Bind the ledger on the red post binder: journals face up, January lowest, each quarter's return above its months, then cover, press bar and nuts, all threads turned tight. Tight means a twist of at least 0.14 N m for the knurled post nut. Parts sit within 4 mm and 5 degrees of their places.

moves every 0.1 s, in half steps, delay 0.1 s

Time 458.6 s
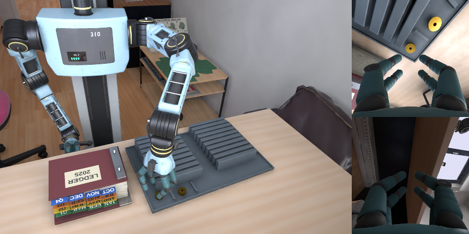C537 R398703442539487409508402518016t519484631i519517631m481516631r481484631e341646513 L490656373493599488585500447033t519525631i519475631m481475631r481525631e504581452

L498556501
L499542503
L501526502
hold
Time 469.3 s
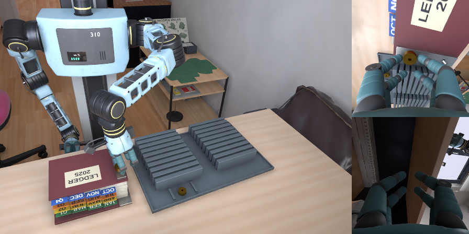C537 R398703442539487409508402518016t519484631i519517631m481516631r481484631e341646513 L465644386511599509437500578028t519522631i519477631m481485629r481516629e494579448

L480500509500356500500m500496501
L480500505500356500500r500502501
L480500500502356499500
L481500498502356499500r500501500
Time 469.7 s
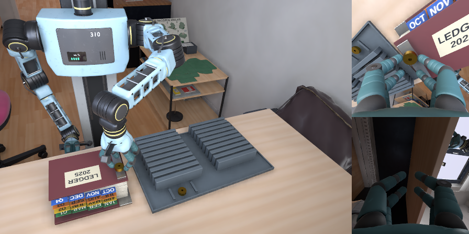C537 R398703442539487409508402518016t519484631i519517631m481516631r481484631e341646513 L461644387501599514400500507028t519522631i519478631m481479631r481521631e494579448

L481500493500358500500m500499500
L484498490500358500500e515490508
L487498486500356500500e516486510
L490498485500356500500e513480509
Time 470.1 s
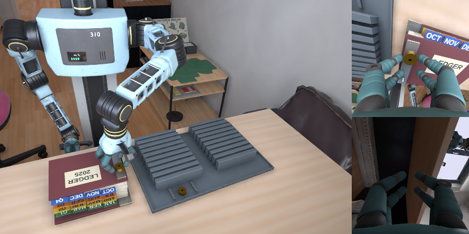C537 R398703442539487409508402518016t519484631i519517631m481516631r481484631e341646513 L458644386491599511426500433028t519522631i519478631m481478631r481522631e496579449

L494498483500356500500
L497498484500356500500
L502498481500356500500
L505498482498356501500
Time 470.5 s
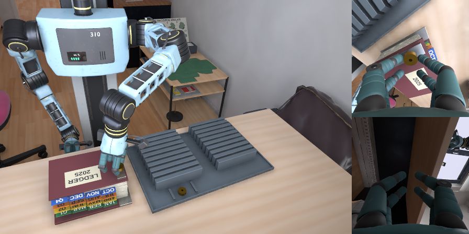C537 R398703442539487409508402518016t519484631i519517631m481516631r481484631e341646513 L457644383486599501498500400028t519522631i519478631m481478631r481522631e498576450

L508498485498356501500
L512498488498356501500
L515498490500356500500
L516500492501356502500
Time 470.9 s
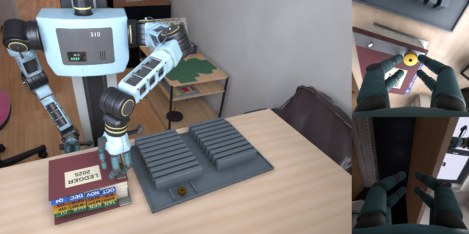C537 R398703442539487409508402518016t519484631i519517631m481516631r481484631e341646513 L458644380490599490571500430028t519522631i519478631m481478631r481522631e498572451

L518498496500356500500e475470499
L520498500500358500500e471472496
L520498504500358500500e467472496
L519498507498364501500
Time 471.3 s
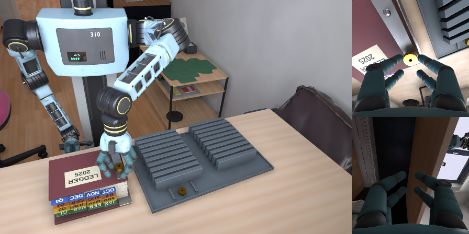C537 R398703442539487409508402518016t519484631i519517631m481516631r481484631e341646513 L461644379501599486600500503028t519522631i519478631m481478631r481522631e495567451

L512498507497400499500
hold
L502498504500478500500
hold
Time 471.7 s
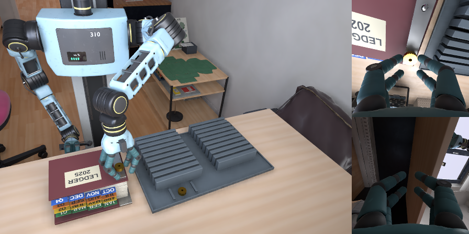C537 R398703442539487409508402518016t519484631i519517631m481516631r481484631e341646513 L464644379509599488580500560028t519522631i519478631m481478631r481522631e491564451

hold
hold
L499500503500508500500t500491500i500506499m500509500r500495500
L498500501500516500500
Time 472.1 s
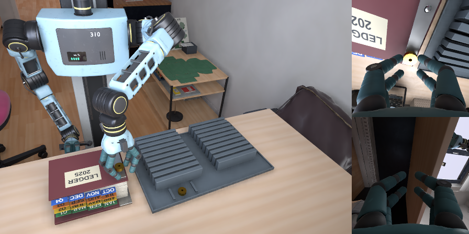C537 R398703442539487409508402518016t519484631i519517631m481516631r481484631e341646513 L464644379509599489578500562028t519522631i519478631m481478631r481522631e491564450

L497498499500530500500t500499500m500504500
L495498498500544500500t500503500i500501500m500504500r500495500
L489500496500574500500r500495500
L486500498500604500500t500495499i500505499m500504499r500496499
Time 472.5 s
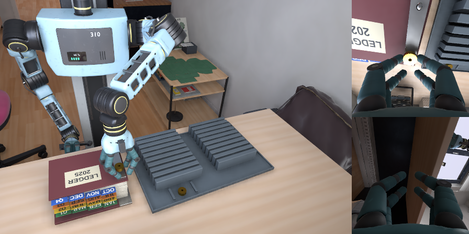C537 R398703442539487409508402518016t519484631i519517631m481516631r481484631e341646513 L463644379507599488588500547024t519520631i519480631m481485631r481516631e492565451

L482500500500626500500t500489497i500513496m500510496r500491496
L481498502498634501500t500485495i500519493m500516493r500485493
L480498505498638501500t500486495i500520492m500515493r500486493
L480498509498640501500t500486495i500521492m500511495r500489495
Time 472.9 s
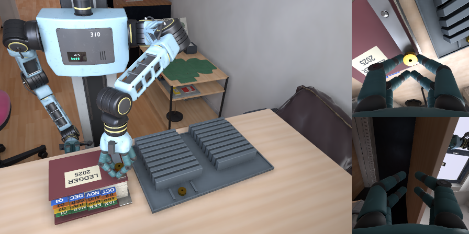C537 R398703442539487409508402518016t519484631i519517631m481516631r481484631e341646513 L460644378497599486598500480020t519518631i519482631m481495628r481507628e496568451

L482498513500640500500
L485498516500640500500r500491496
L489498519500640500500
L492498521500642500500
